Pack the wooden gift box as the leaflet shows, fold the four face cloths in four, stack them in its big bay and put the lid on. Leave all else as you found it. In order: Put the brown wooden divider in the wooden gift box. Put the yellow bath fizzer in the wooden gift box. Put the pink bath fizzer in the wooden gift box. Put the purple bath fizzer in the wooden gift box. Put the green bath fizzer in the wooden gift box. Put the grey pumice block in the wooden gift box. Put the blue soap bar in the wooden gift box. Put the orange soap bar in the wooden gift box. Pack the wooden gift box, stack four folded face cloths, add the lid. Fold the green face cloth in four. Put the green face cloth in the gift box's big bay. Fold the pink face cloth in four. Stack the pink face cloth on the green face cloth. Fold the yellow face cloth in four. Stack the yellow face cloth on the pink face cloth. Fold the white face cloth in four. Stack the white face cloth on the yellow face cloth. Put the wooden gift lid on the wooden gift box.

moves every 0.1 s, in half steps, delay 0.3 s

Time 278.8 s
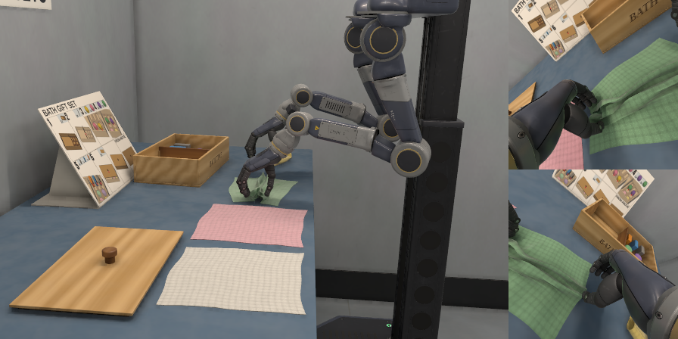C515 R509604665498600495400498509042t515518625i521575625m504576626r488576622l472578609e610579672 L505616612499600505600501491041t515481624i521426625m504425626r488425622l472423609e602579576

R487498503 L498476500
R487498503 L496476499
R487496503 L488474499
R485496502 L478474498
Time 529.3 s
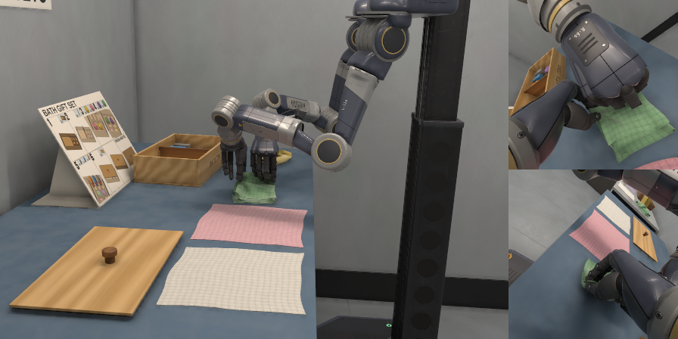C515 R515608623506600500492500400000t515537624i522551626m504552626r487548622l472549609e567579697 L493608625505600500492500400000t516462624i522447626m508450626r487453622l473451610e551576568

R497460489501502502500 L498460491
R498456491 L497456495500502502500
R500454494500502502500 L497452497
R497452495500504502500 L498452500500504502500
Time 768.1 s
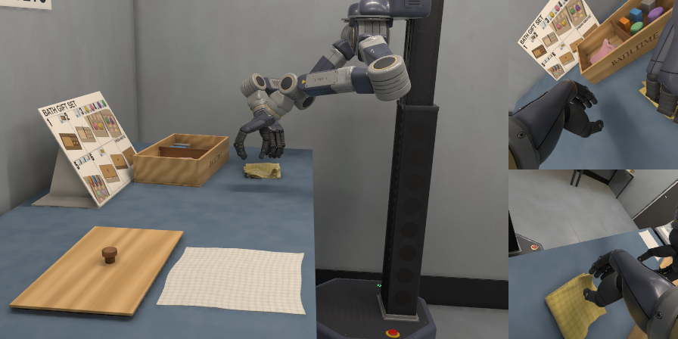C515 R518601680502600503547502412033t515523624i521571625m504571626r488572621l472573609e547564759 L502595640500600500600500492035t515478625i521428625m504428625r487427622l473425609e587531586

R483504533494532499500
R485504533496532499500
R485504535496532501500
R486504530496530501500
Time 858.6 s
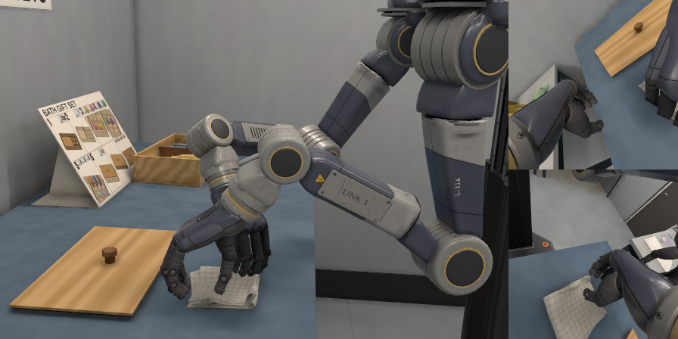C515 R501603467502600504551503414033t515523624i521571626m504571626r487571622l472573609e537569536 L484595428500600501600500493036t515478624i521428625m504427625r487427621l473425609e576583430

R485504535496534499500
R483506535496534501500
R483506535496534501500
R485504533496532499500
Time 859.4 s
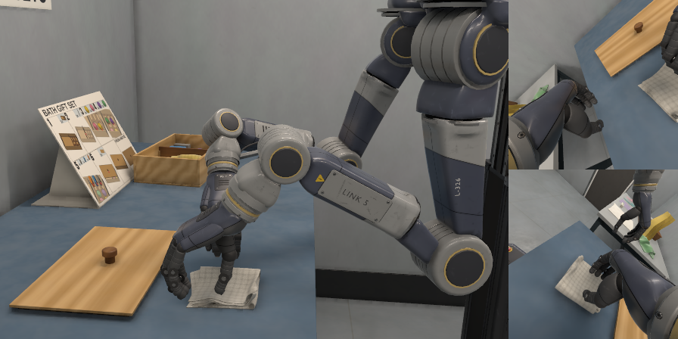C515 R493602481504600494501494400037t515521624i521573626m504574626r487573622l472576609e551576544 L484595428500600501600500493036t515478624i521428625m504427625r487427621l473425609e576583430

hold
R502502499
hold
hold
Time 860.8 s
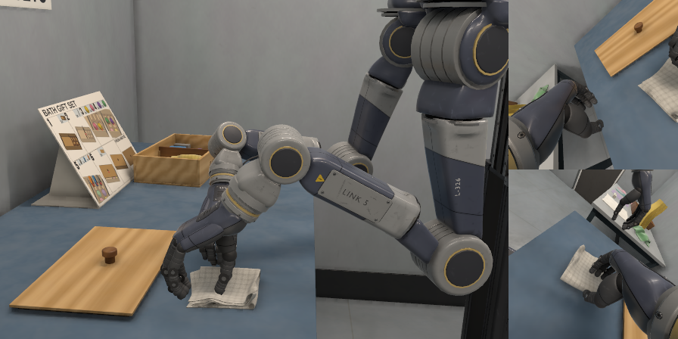C515 R492610486504600493493493401037t515521624i521573626m504574626r487573622l472576609e557579544 L484595428500600500600500493036t515478624i521428625m504427625r487427621l473425609e576583430

R500516500
R500512498
R502510499
R502510499
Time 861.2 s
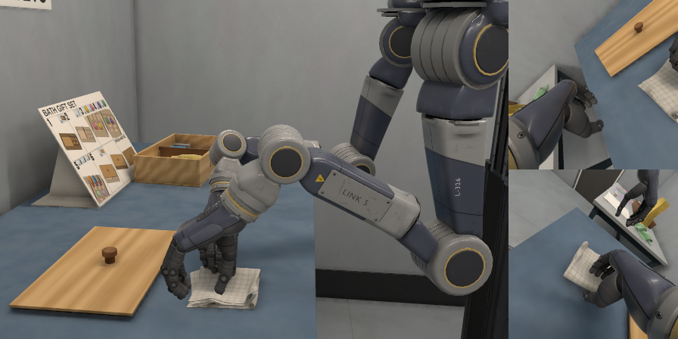C515 R492614486504600493492493401037t515521624i521573626m504574626r487573622l472576609e558579544 L484595428500600500600500493036t515478624i521428625m504427625r487427621l473425609e576583430

R502510500
R502510500
R502508500
R502506499
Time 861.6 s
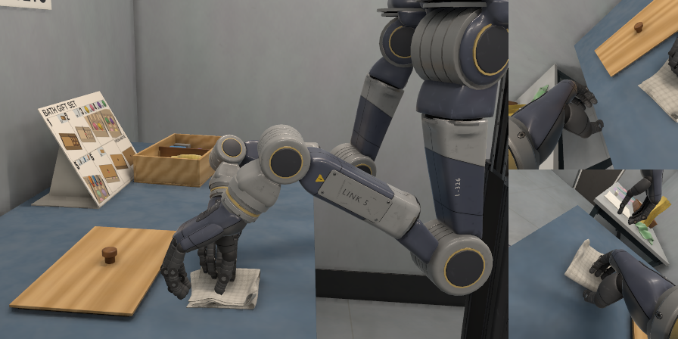C515 R492617486504600493493493401037t515521624i521573626m504574626r487573622l472576609e558579543 L484595428500600500600500493036t515478624i521428625m504427625r487427621l473425609e576583430

hold
hold
hold
hold
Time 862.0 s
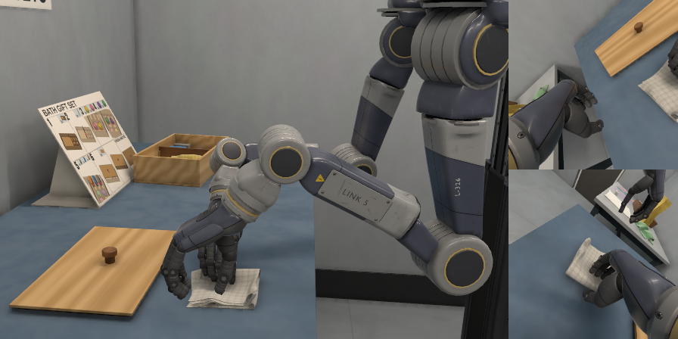C515 R492618486504600493492493401037t515521624i521573626m504573625r487573622l472576609e559579543 L484595428500600500600500493036t515478624i521428625m504427625r487427621l473425609e576583430

hold
R500504498t500505500i500495500m500495500r500495500l500495500
R501504494
R502504492i500494500m500495500r500495500l501495500
R501504494t500505500i500494500m500495500r500495500l501495500
R501504494i500494500m500495500r500495500l500495500
R501504494t500505500i500494500m500495500r500495500l500495500
R501504494t500505500i500494500m500495500r500495500l500495500
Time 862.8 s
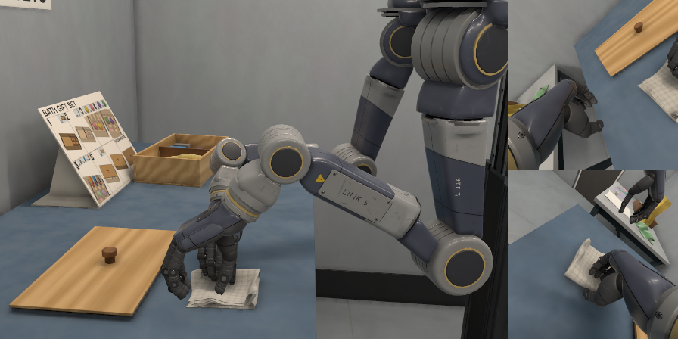C515 R492618485504600493493493401030t515524624i521568626m504569625r487569622l472571609e558579543 L484595428500600500600500493036t515478624i521428625m504427625r487427621l473425609e576583430

R500504492t500506500i500494500m500495500r500495500l500495500
R500504492t500506499i500493499m500495500r500495500l500495500
R501504494t500507499i500493499m500495500r500494500l500495500
Rt500508499i500494499m500495500r500494500l500495500
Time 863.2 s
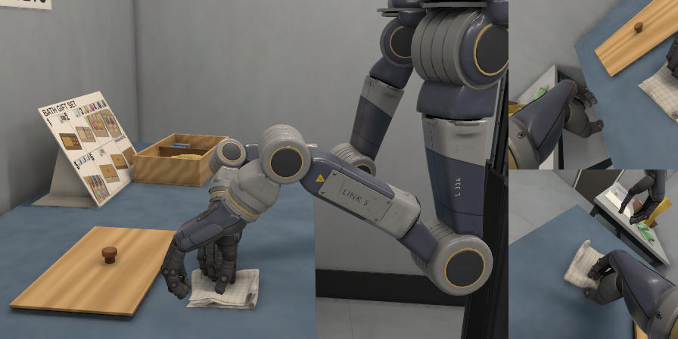C515 R492618484504600493493493401020t515527625i521561626m504564625r487562622l472565609e558579543 L484595428500600500600500493036t515478624i521428625m504427625r487427621l473425609e576583430

Ri500495500m500495500r500494500l500495500
Rt501505500i500495500m500495500r501494500l500494500
Rt501506500i500494499m500495500r501494500l500494500
Rt501507500i500493498m500495500r500495500l500494500
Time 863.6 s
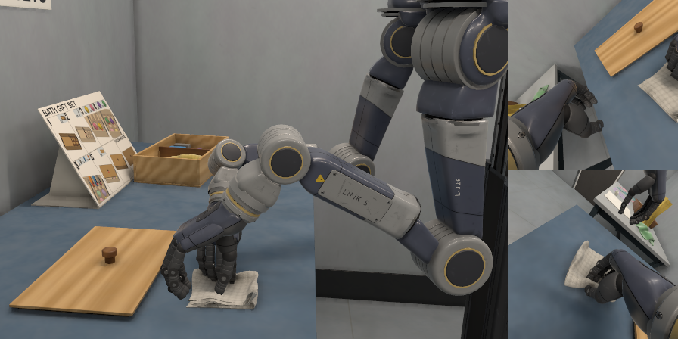C515 R492618482504600493492493401010t514531624i521555625m504558625r487556622l472559609e557579543 L484595428500600500600500493036t515478624i521428625m504427625r487427621l473425609e576583430

R502506500t501504499i500496499m500499500l501495500
Rt502518494i499490496m500495498
Rt504531487i498483492m501492496
Rt506539481i497478489m501489495
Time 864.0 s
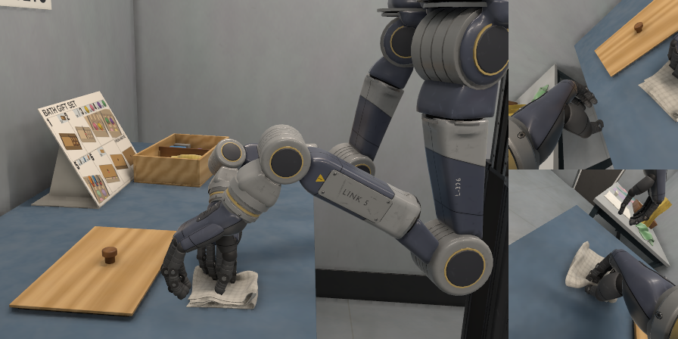C515 R492618482504600493493493401005t514533626i521552626m504554626r488549622l472552610e557579543 L484595428500600500600500493036t515478624i521428625m504427625r487427621l473425609e576583430

hold
hold
hold
hold
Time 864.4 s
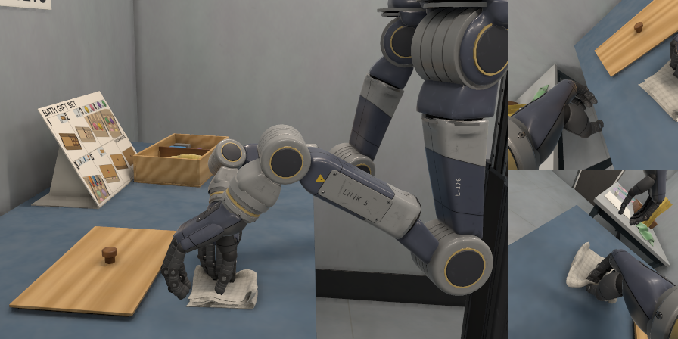C515 R492618482504600493493493401001t513536625i520550626m504552625r487548623l473549609e557579543 L484595428500600500600500493036t515478624i521428625m504427625r487427621l473425609e576583430

R502500500
R500494498
R501488496
R501482496
R501480496
R501480496
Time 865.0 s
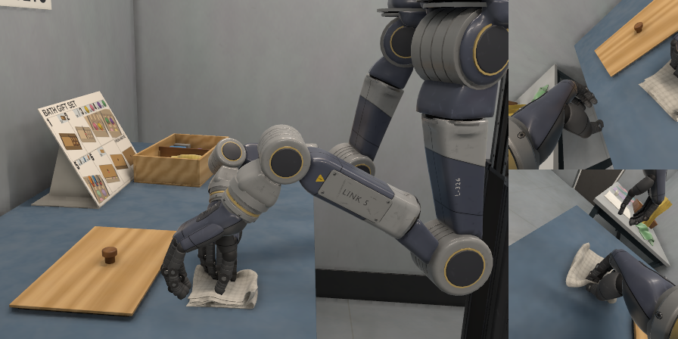C515 R492617482504600493492493401000t514536625i521550626m504552625r487548623l473548609e557579543 L484595428500600500600500493036t515478624i521428625m504427625r487427621l473425609e576583430

R501480496
R501480496
R501484496
R500488498
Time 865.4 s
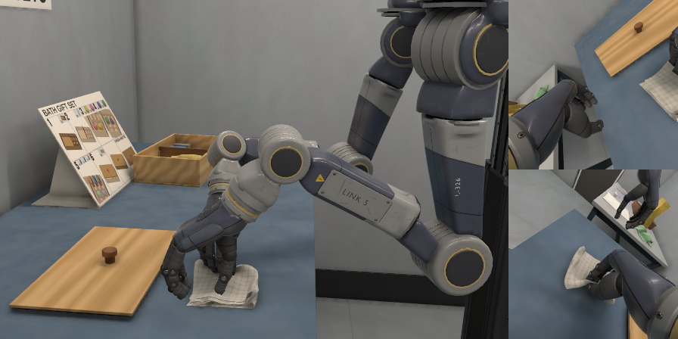C515 R492613481504600493492493401000t514536625i521550626m504552625r487548622l473548609e556578543 L484595428500600500600500493036t515478624i521428625m504427625r487427621l473425609e576583430

hold
hold
hold
hold
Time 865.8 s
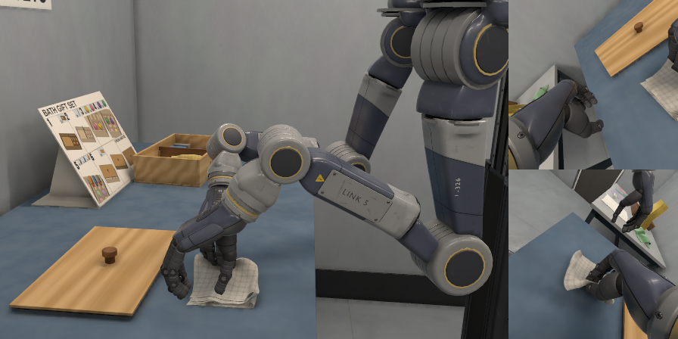C515 R492609480504600493492493401000t514536625i521550626m504552625r487548622l473548609e555578543 L484595428500600500600500493036t515478624i521428625m504427625r487427621l473425609e576583430

hold
R502496499
R501488494
R501480490
R501474488
R501472488
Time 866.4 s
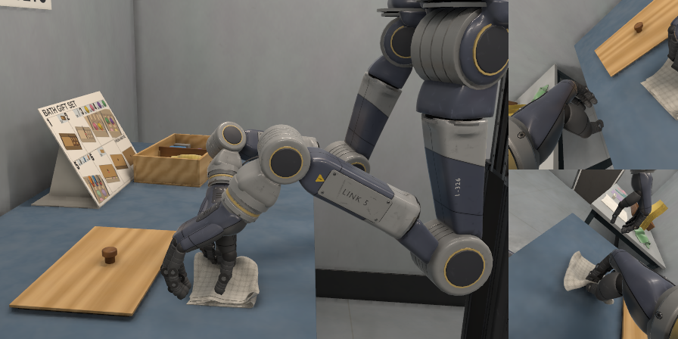C515 R492608480504600493492493401000t514536625i521550626m504552625r487548622l473548609e555578543 L484595428500600500600500493036t515478624i521428625m504427625r487427621l473425609e576583430

R501472488
R501470490
R501468490
R498466491
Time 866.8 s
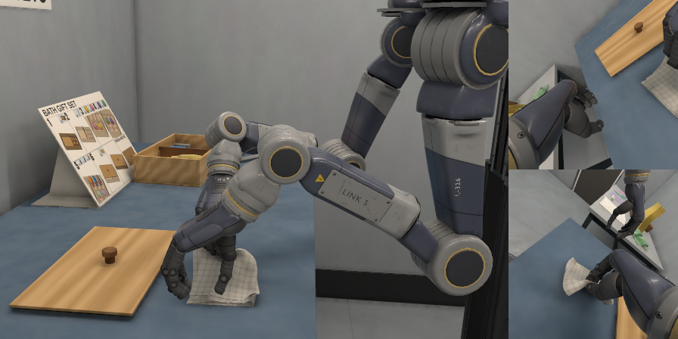C515 R491602478504600493492493401000t514536625i521550626m504552625r487548622l473548609e552577542 L484595428500600500600500493036t515478624i521428625m504427625r487427621l473425609e576583430

R500464494
R499462496
R499462498
R494462500498502501500
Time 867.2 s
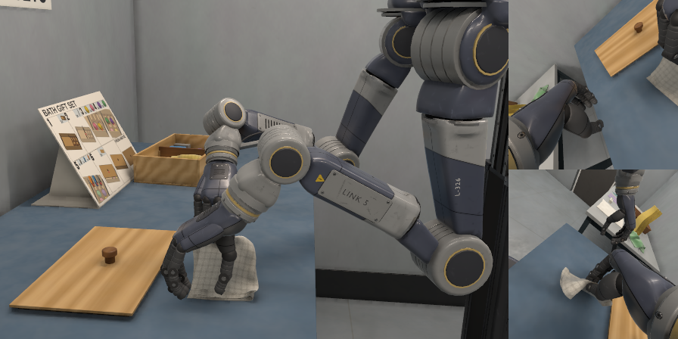C515 R491595476504600493492493401000t514536625i521550626m504552625r487548622l473548609e548575542 L484595428500600500600500493036t515478624i521428625m504427625r487427621l473425609e576583430

R491460504498504501500
R487458509497506503500
R484458513497508503500e483488510
R482460514499510504500e482486512
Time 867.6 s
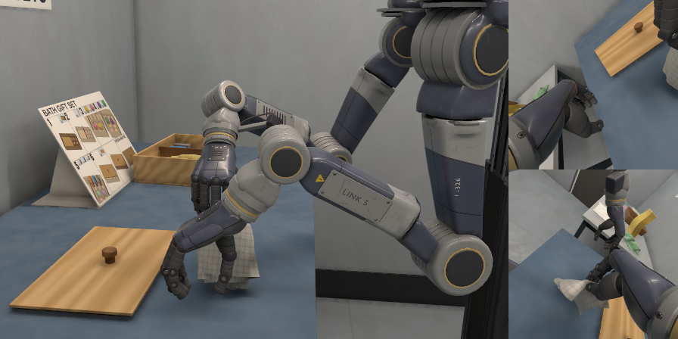C515 R490586475503600492491492401000t514536625i521550626m504552625r487548622l473548609e544573542 L484595428500600500600500493036t515478624i521428625m504427625r487427621l473425609e576583430

R481462516499510504500
R477468517497506503500
R475474518
R470478521500502502500
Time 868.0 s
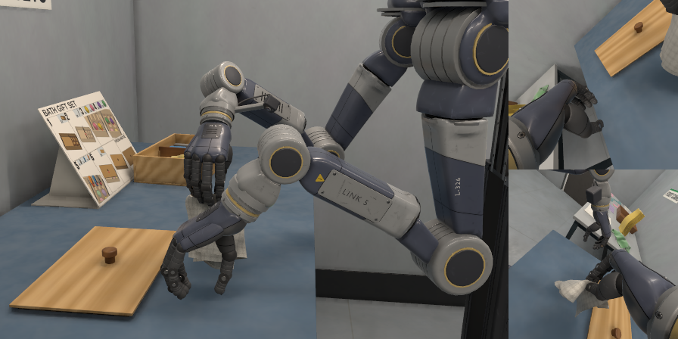C515 R486577478500600491485491402000t513536625i521550626m504552625r487547622l473548609e540570544 L484595428500600500600500493036t515478624i521428625m504427625r487427621l473425609e576583430

R470480521
R475486518
R484490513
R494496507
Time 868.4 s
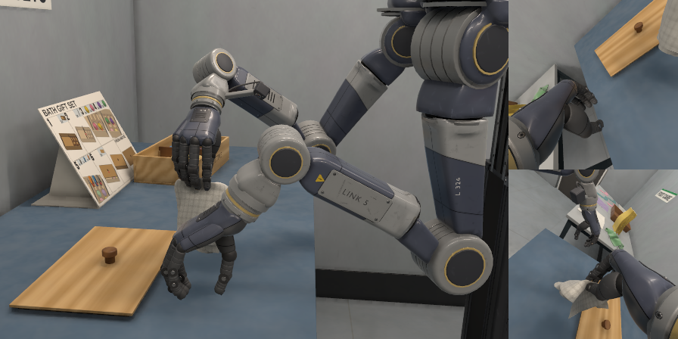C515 R479571482498599489483489402000t513536625i521550626m504552625r487547622l473548609e536567545 L484595428500600500600500493036t515478624i521428625m504427625r487427621l473425609e576583430

R500498502
hold
hold
hold
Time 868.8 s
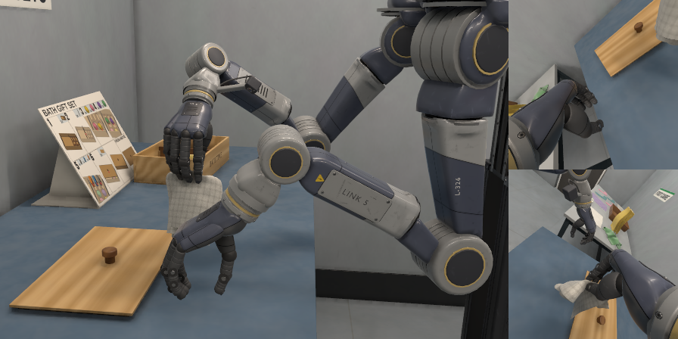C515 R476569484498599489483489402000t513536625i521550626m504553625r487547622l473548609e533564546 L484595428500600500600500493036t515478624i521428625m504427625r487427621l473425609e576583430

hold
hold
hold
hold
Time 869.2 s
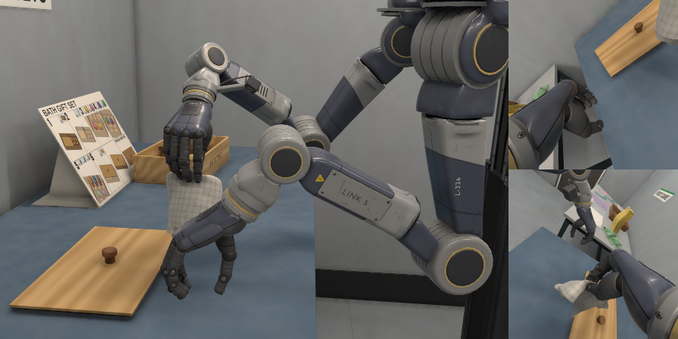C515 R476569484498599489483489402000t513536625i521550626m504553625r487547622l473548609e533564546 L484595428500600500600500493036t515478624i521428625m504427625r487427621l473425609e576583430

hold
hold
hold
hold
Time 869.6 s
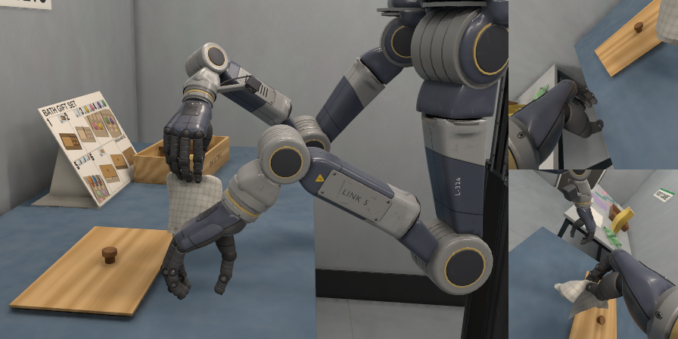C515 R476569484498599489483489402000t513536625i521550626m504553625r487547622l473548609e533564546 L484595428500600500600500493036t515478624i521428625m504427625r487427621l473425609e576583430

hold
hold
hold
B501498500
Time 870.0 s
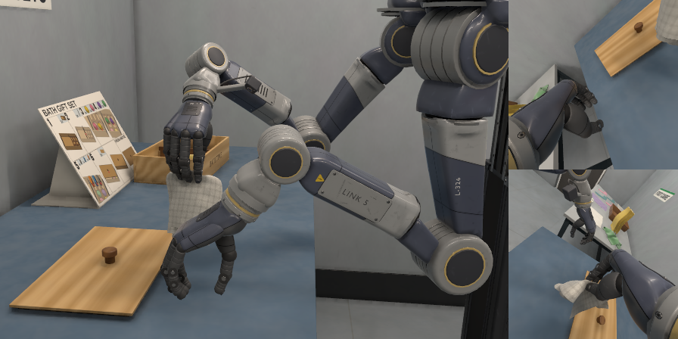C515 R476569484498599489483489402000t513536625i521550626m504553625r487547622l473548609e533564546 L484595428500600500600500493036t515478624i521428625m504427625r487427621l473425609e576583430

B502493500
B505485500
L501500502498500501500 B508477501
L501500504 B510471501
B512465500
B514458500
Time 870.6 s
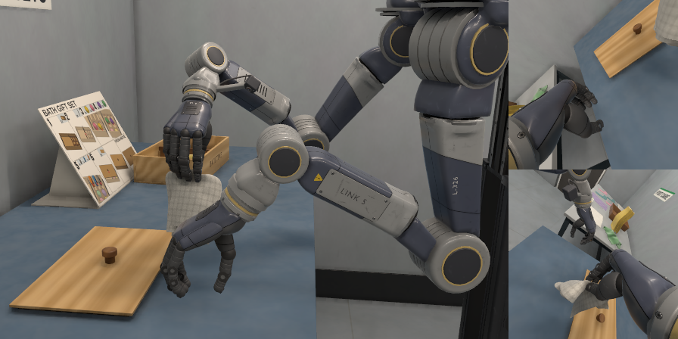C515 R475569487498599490483490402000t513536625i521550626m504553625r487547622l473548609e532564549 L484595430500600501600500493036t515478624i521428625m504427625r487427621l473425609e575583434

B515452501
B517448502
B519444501
B520440501
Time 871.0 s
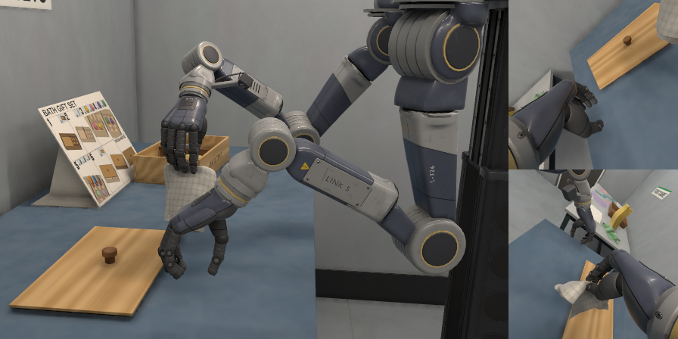C515 R471569503498599490483490402000t513536625i521550626m504553625r487547622l473548609e528564565 L480595446500600500600500493036t515478624i521428625m504427625r487427621l473425609e572583450

B521437501
B522435501
B522434501
B522434502
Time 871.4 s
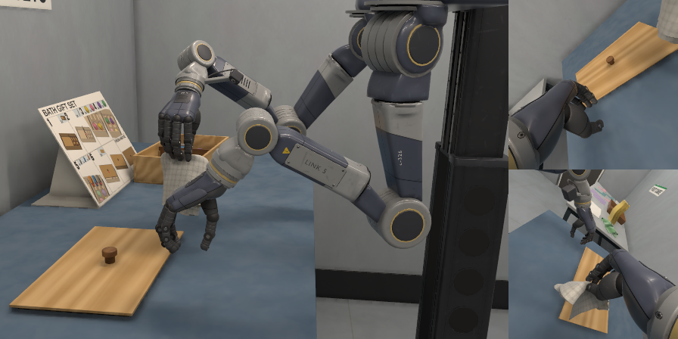C515 R465569528498599490483489402000t513536625i521550626m504553625r487547622l473548609e522564590 L474595471500600500600500493036t515478624i521428625m504427625r487427621l473425609e566583475

B522434502
B522435501
B521437501
B520440501
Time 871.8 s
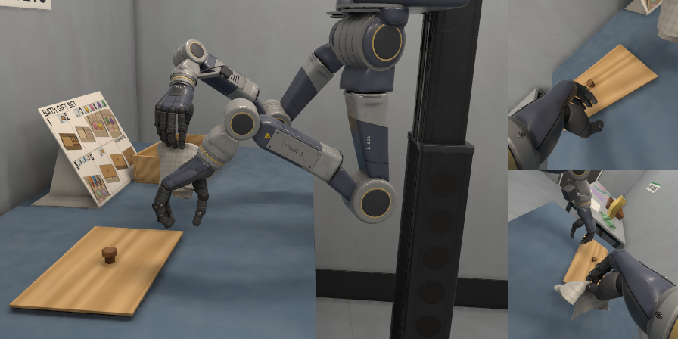C515 R458569557498599489484489402000t513536625i521550626m504553625r487547622l473548609e514564619 L467595501500600500600500494036t515478624i521428625m504427625r487427621l473425609e559583505

B519444501
B517449501
B515453501
B514458501
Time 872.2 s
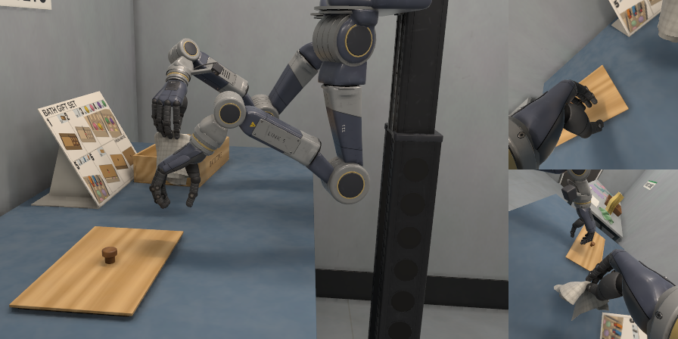C515 R451569586498599489484489402000t513536625i521550626m504553625r487547622l473548609e507564648 L460595529500600500600500494036t515478624i521428625m504427625r487427621l473425609e552583533

B512465501
B510472500
B507478500
B505485500
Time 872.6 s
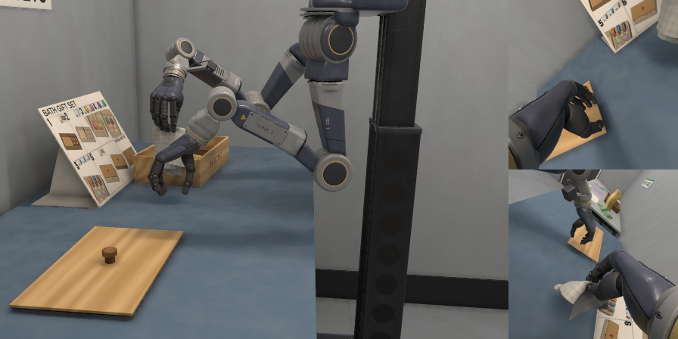C515 R446569607498599489484489402000t513536625i521550626m504553625r487547622l473548609e502564669 L455595550500600499600500494036t515478624i521428625m504427625r487427621l473425609e547583555

B502493500
hold
hold
hold
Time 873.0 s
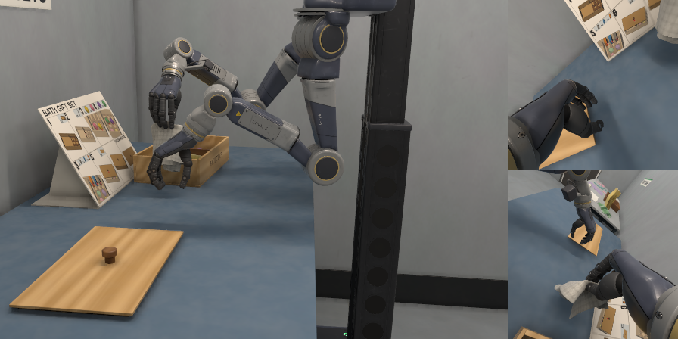C515 R443569618498599489485489402000t513536625i521550626m504553625r487547622l473548609e499564680 L452595561500600499600500494036t515478624i521428625m504427625r487427621l473425609e544583566

hold
hold
hold
hold
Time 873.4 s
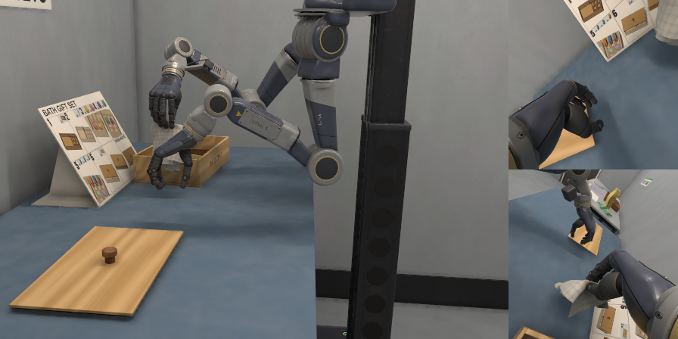C515 R443569617498599489485489402000t513536625i521550626m504553625r487547622l473548609e499564680 L453595561500600500600500494036t515478624i521428625m504427625r487427621l473425609e545583565

hold
hold
hold
hold
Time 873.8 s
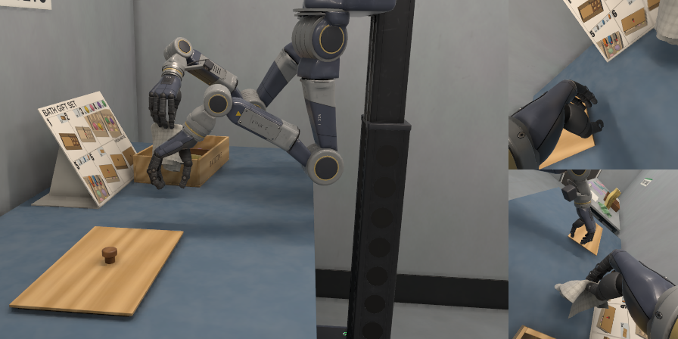C515 R443569618498599489485489402000t513536624i521550626m504553625r487547622l473548609e499564680 L452595561500600500600500494036t515478624i521428625m504427625r487427621l473425609e544583565

hold
hold
hold
hold
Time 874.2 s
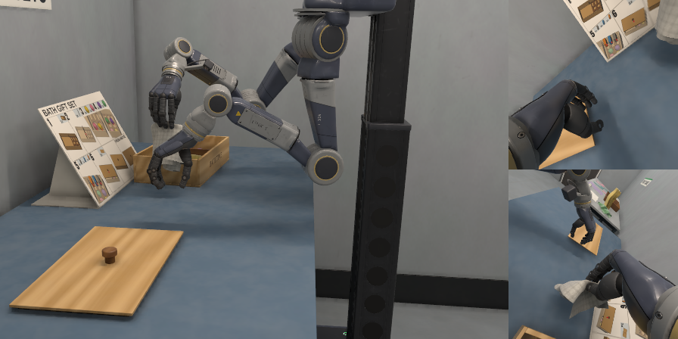C515 R443569618498599489485489402000t513536624i521550626m504553625r487547622l473548609e499564680 L452595561500600500600500494036t515478624i521428625m504427625r487427621l473425609e544583565

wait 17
R499508506
R493514511498500500500
R487522517
R484528521498502501500
R483532525496502501500
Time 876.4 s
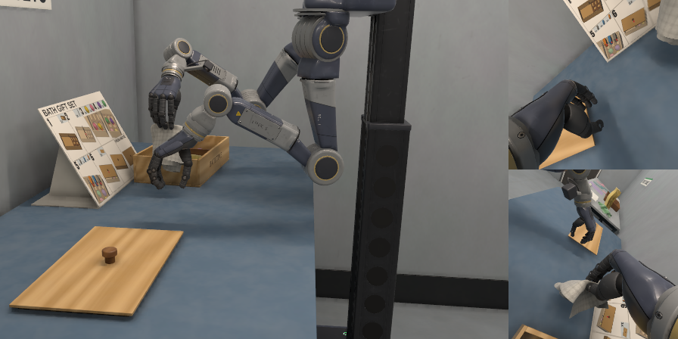C515 R442570619498599489484489402000t513536624i521550626m504553625r487547622l473548609e499565680 L452595561500600500600500494036t515478624i521428625m504427625r487427621l473425609e544583565

R485532525496500501500
R489530528495500503500
R493528529493502502500
R494528531491500502500
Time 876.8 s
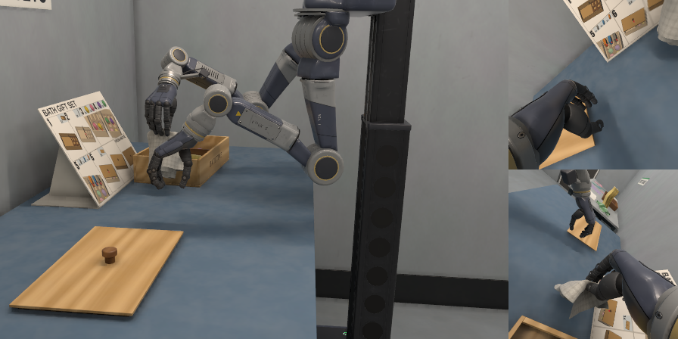C515 R438576623498599487484487402000t513536624i521550626m504553625r487547622l473548609e501566681 L452595561500600500600500494036t515478624i521428625m504427625r487427621l473425609e544583565

R496528532491500502500
R501522535494500500500
R505514536494500500500
R507510537494500500500
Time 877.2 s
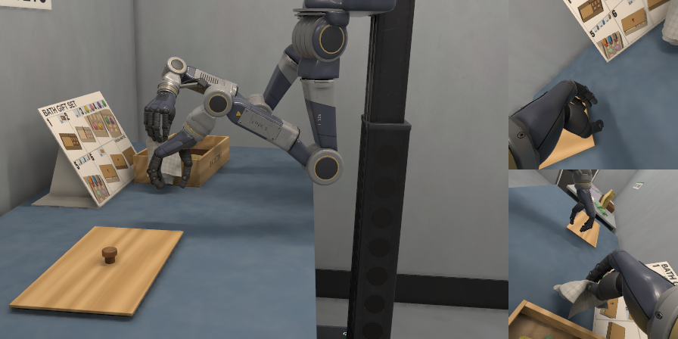C515 R436582629497598481484481403000t513536624i521550626m504553625r487547622l473548609e505568683 L452595561500600500600500494036t515478624i521428625m504427625r487427621l473425609e544583565

R509508537496500501500
R509506539496500501500
R509506539496500501500
R507506537496500501500
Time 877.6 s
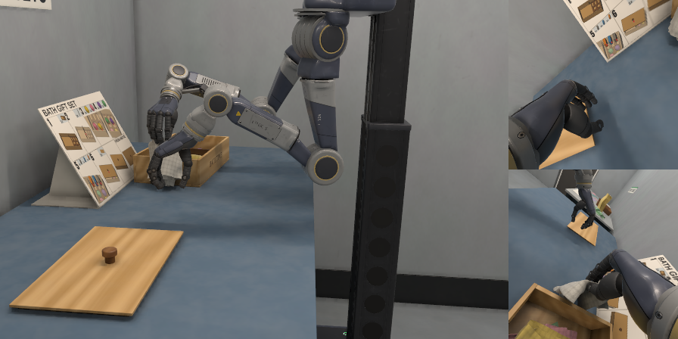C515 R437585637496597476484476404000t513536624i521550626m504553625r487547622l473548609e509570685 L452595561500600500600500494036t515478624i521428625m504427625r487427621l473425609e544583565

R507508537
R509510537
R510510535
R509510537
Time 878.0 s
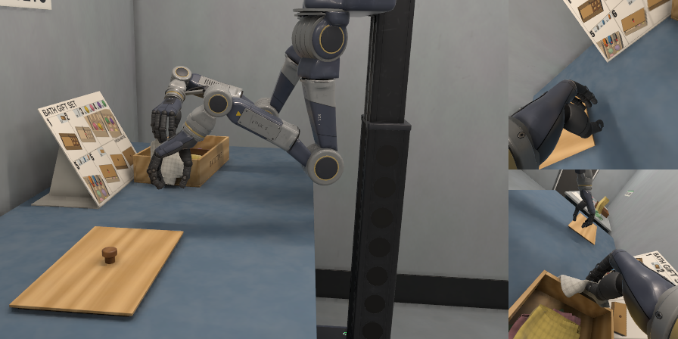C515 R438586646495596473484473405000t513536624i521550626m504553625r487547622l473548609e511571687 L452595561500600500600500494036t515478624i521428625m504427625r487427621l473425609e544583565

R508510535
R507508529
R505506520
R503504511
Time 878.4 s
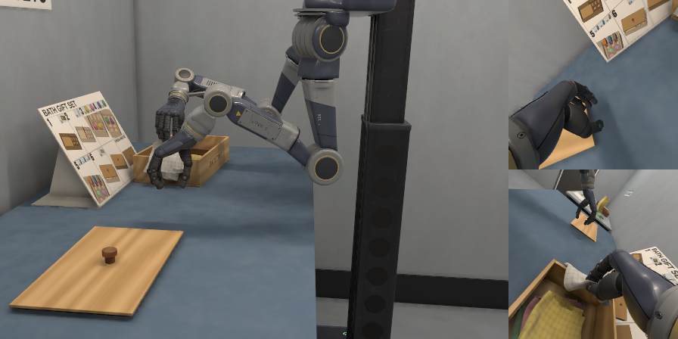C515 R439589654495596473484473405000t513536624i521550626m504553625r487547622l473548609e513572689 L452595561500600500600500494036t515478624i521428625m504427625r487427621l473425609e544583565

hold
hold
hold
hold
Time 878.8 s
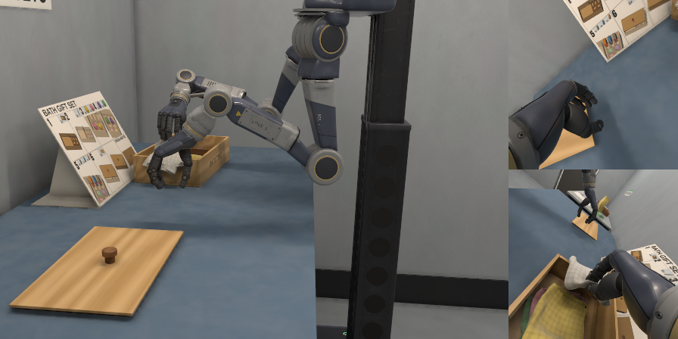C515 R440590658496596473484473405000t513536624i521550626m504553625r487547622l473548609e514572690 L452595561500600500600500494036t515478624i521428625m504427625r487427621l473425609e544583565

hold
hold
R503504505
R505508514500498500500
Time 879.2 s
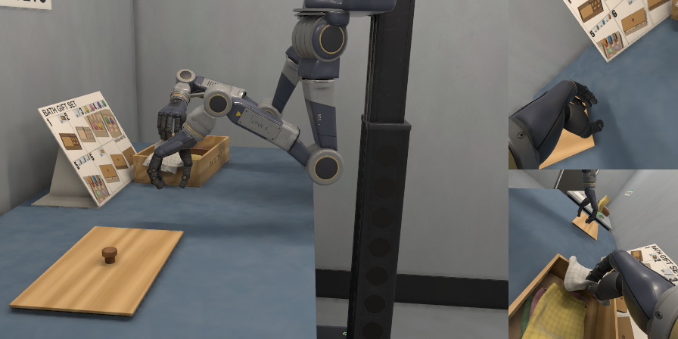C515 R440590658496596473484473405000t513536624i521550626m504553625r487547622l473548609e514572690 L452595561500600500600500494036t515478624i521428625m504427625r487427621l473425609e544583565

R507512522502496500500
R507514529
R509516531502498499500
R509518529504496499500
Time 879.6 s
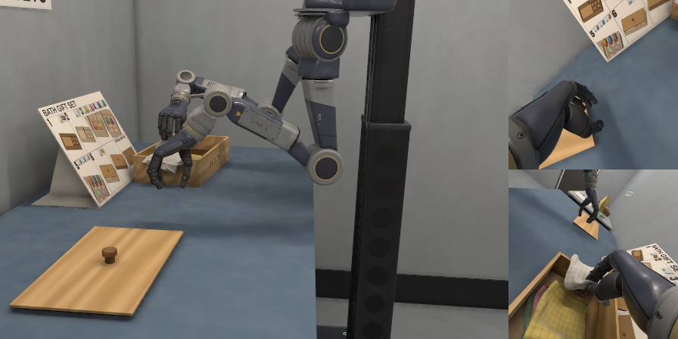C515 R441591660496596473485473405000t513536624i521550626m504553625r487548622l473548609e514572690 L452595561500600500600500494036t515478624i521428625m504427625r487427621l473425609e544583565

R510518527506496500500
R508516525506496500500
R507516522508496500500
R507518522509496498500
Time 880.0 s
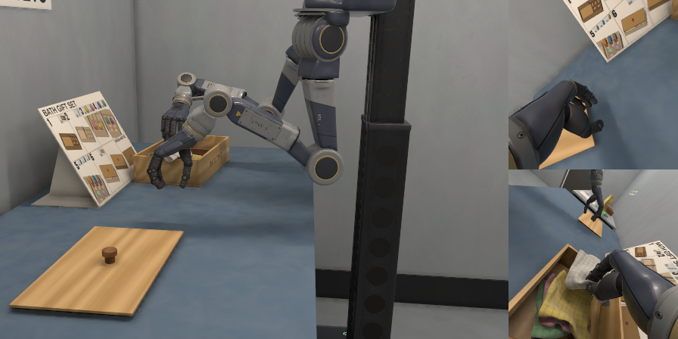C515 R442594666497597476487476404000t513536624i521550626m504553625r487547622l473548609e515572692 L452595561500600500600500494036t515478624i521428625m504427625r487427621l473425609e544583565

R507518520509498498500
R508516518508498500500
R506516516508498500500
R505514512506498500500
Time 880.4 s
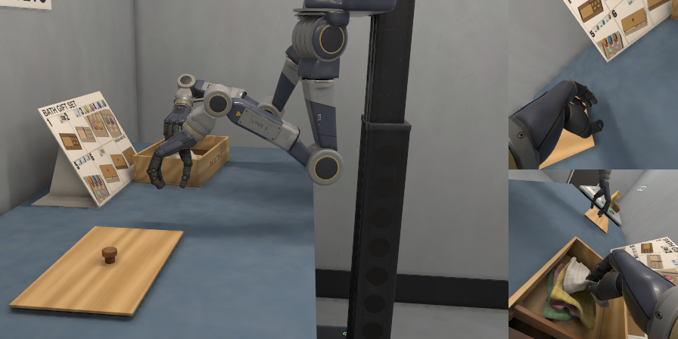C515 R443598672498598482489481402000t513536624i521550626m504553625r487547622l473548609e515571694 L452595561500600500600500494036t515478624i521428625m504427625r487427621l473425609e544583565

R504514509506500500500
R504514509508500500500
R504512507506500500500
R505508505504500499500
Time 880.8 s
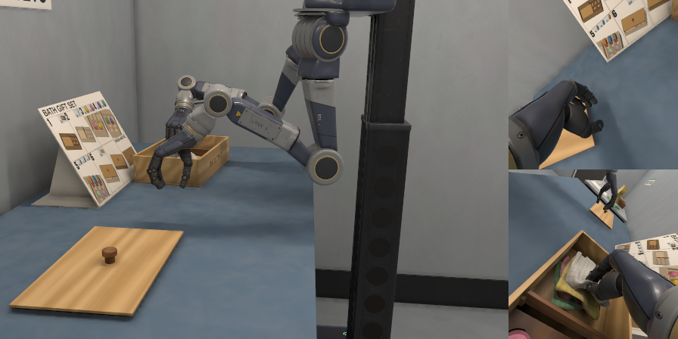C515 R444601675499599487491487401000t513536624i521550626m504553625r487547622l473548609e515571694 L452595561500600500600500494036t515478624i521428625m504427625r487427621l473425609e544583565

hold
R502502500
hold
hold
